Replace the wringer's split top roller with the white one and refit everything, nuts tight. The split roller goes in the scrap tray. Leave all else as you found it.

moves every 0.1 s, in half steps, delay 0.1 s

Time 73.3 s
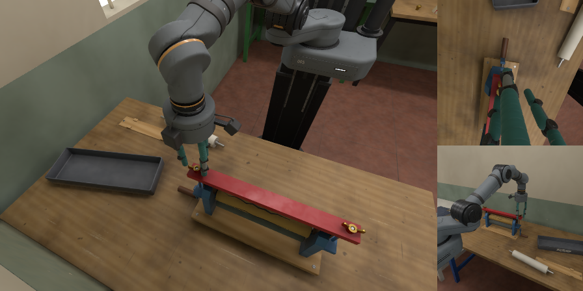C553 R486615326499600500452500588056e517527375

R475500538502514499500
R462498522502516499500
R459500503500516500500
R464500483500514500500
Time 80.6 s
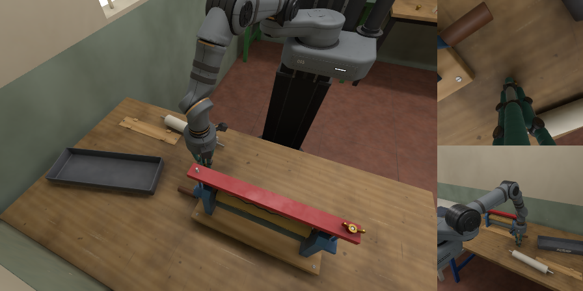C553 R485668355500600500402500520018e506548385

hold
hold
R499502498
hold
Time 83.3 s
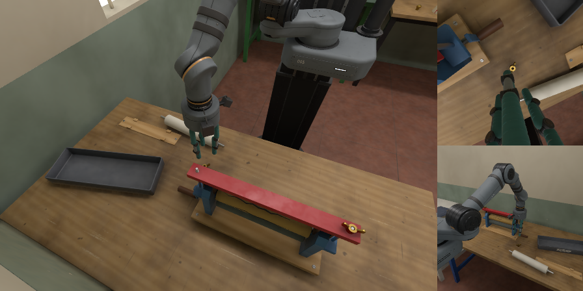C553 R488635351500600499402500519046e514525390

R564434446502492499500
R572450440502492499500
R577462435502492499500e543498466
R579472431502492499500e544502459
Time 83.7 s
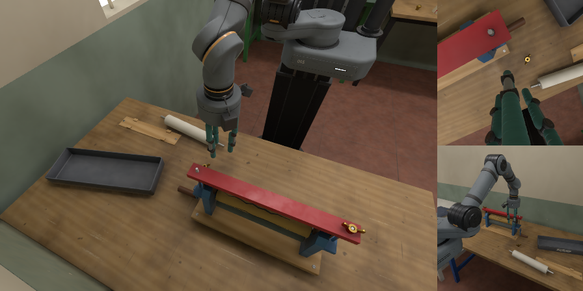C553 R502620340500600500401500514046e525517387

R582480432500492500500e546502458
R583482430500490500500
R584484431500490500500
R582484432499492498500
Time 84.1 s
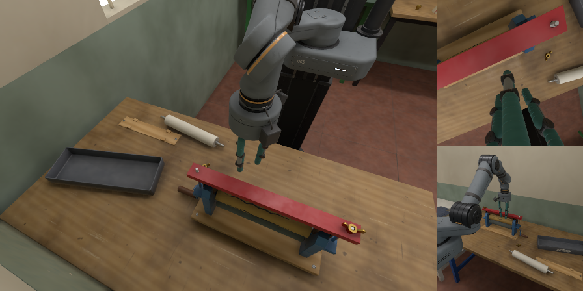C553 R520615325500600500400500507046e535518377

R582484432499492498500
R582484432500492500500
R582484432500492500500
R582484432500490500500
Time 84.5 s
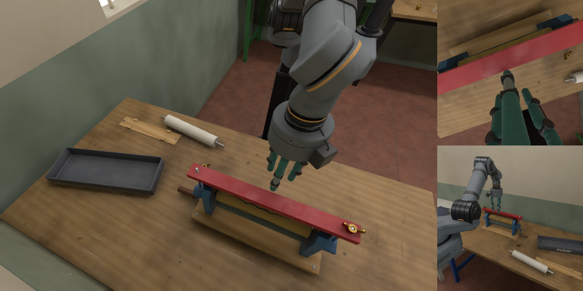C553 R538611310500600501400500501046e545520366

R581484430498490501500
R581484430498492501500
R578484434498492501500
R576484438498492501500
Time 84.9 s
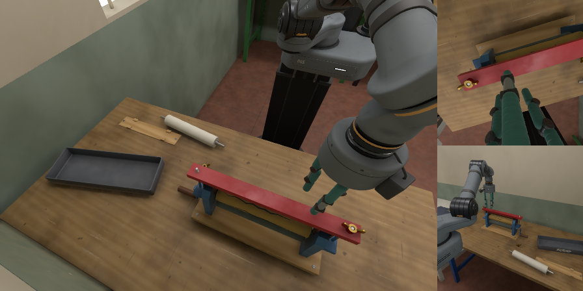C553 R556607295500600501400500494046e558525353

R563488447500494500500
R543492462500496500500
R525496478498496501500
R507498492497498499500
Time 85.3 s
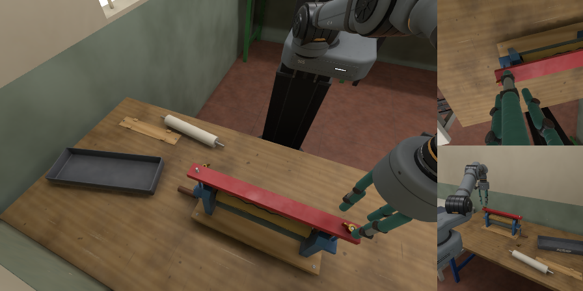C553 R571605284500600501401500489046e569532342

hold
hold
R502500499
hold
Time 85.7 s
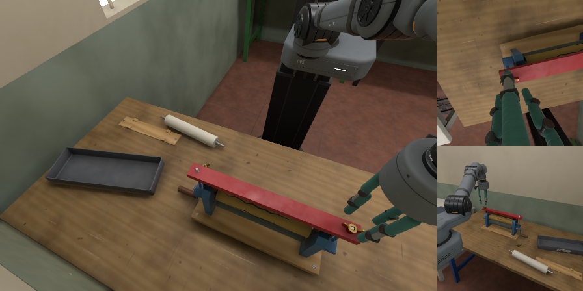C553 R571604283500600500401500488046e570532342

R500502500500500500493
R497514499
R497526499
R497536499
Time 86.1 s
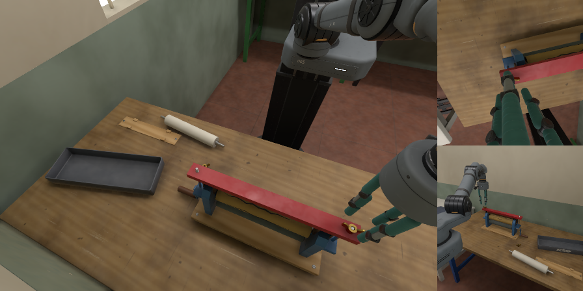C553 R571606283500600500401500488041e570533342

R500540500e493520499
R500534500
R500524500498500501461
R500514500
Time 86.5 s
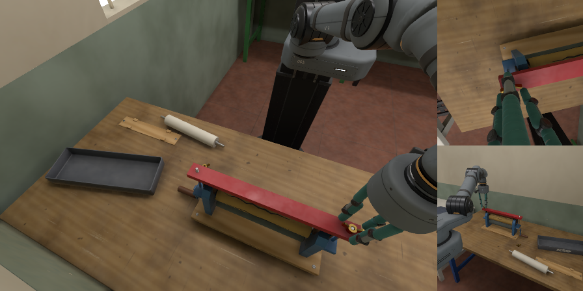C553 R571614283500600500401500488039e569536341

R500504500500500500500
hold
hold
R498500496
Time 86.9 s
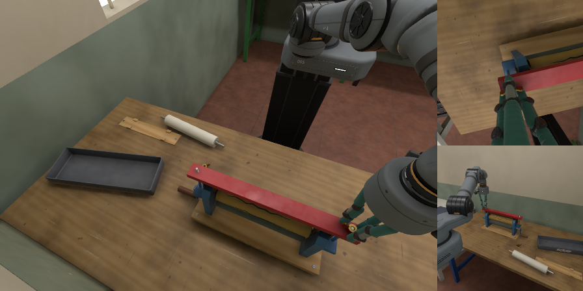C553 R571615283500600500401500489021e568537341

hold
hold
hold
R498500496500462500500
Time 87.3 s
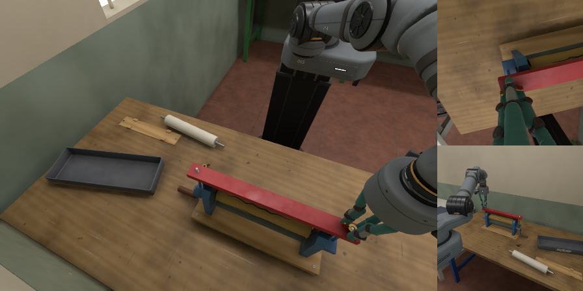C553 R571615283500600500401500489018e569537341

R498500496500422500500
R498500496500408500500
R498500496500412500538
R498500496498444501500
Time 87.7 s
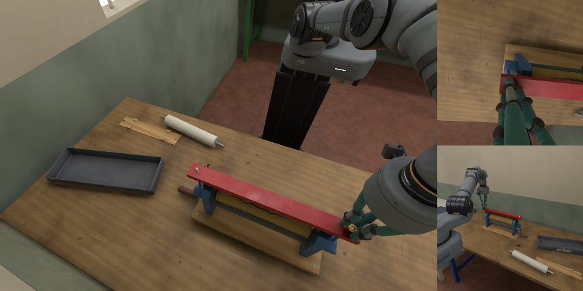C553 R571615283500600500416500446018e569536341

hold
hold
hold
hold
